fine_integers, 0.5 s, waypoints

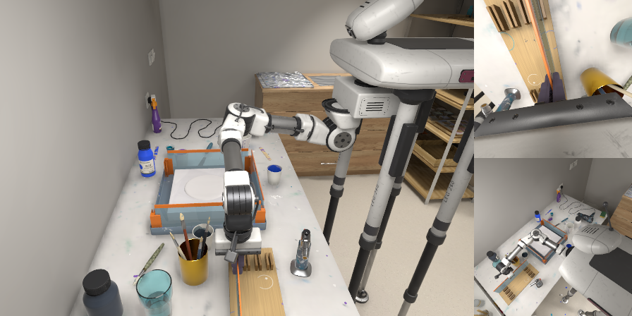R 621 397 148, 0 0 -100, 100 -3 0, 3. Base. Camera 675 951 797, -8 -87 -50, -100 8 1
62113,39682,14836,-22582,-21835,31,270,0,0,0

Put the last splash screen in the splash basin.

63035,38303,35168,-22576,-21829,33,0,2,5,-1
